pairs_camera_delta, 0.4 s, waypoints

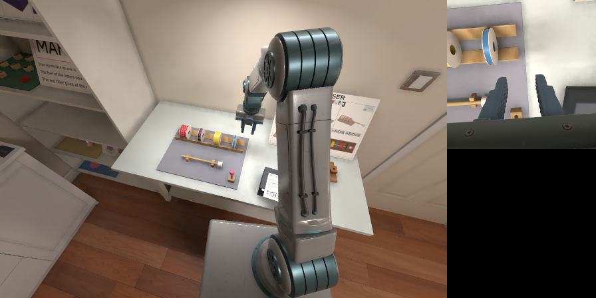R 108 -82 809, 0 60 80, 97 20 -15, 34. Base. Camera 1568, 0 -60 -80

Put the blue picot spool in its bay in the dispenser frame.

position x=-40 y=-2 z=+35 rotation rx=+0.0 ry=+0.6 rz=+0.8 | base forward=+0 left=+0 turn_left=+0.0
